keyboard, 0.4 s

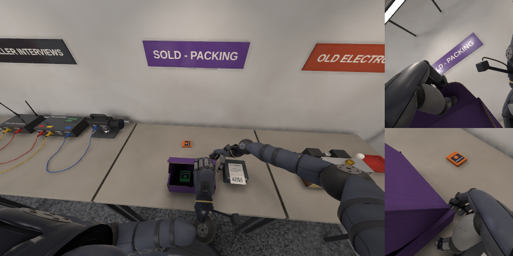R 124 661 377, -36 84 -41, -46 23 86, 61, tips 15 9 124, 21 85 125, 4 84 125, -12 85 122, -28 87 109. L 65 478 288, 7 37 93, -3 93 -37, 0, tips 15 -36 124, 21 -51 126, 5 -49 125, -12 -52 121, -28 -63 109. Base. Camera 728, 0 69 72, 100 0 0

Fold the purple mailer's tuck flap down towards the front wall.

R> x1 index 0 -1 0 L> f12 s9 i16 l1
